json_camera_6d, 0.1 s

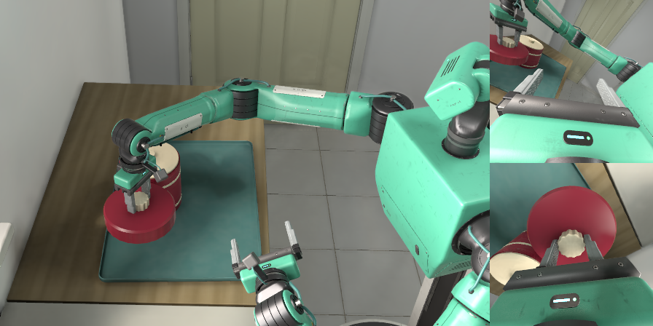R -269 97 1537, -4 75 66, -49 56 -67, 50. L 36 156 1276, -13 -59 80, 94 -33 -9, 110. Base. Camera 2169, 4 -75 -66
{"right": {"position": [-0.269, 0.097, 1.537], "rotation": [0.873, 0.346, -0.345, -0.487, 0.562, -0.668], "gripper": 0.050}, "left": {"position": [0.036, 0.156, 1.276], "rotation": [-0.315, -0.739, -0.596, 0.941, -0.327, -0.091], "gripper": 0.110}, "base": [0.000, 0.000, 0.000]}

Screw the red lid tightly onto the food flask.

{"right": {"position": [-0.267, 0.048, 1.510], "rotation": [0.932, 0.264, -0.249, -0.361, 0.605, -0.710], "gripper": 0.040}, "left": {"position": [0.036, 0.156, 1.276], "rotation": [-0.314, -0.739, -0.596, 0.941, -0.327, -0.090], "gripper": 0.110}, "base": [0.000, 0.000, 0.000]}
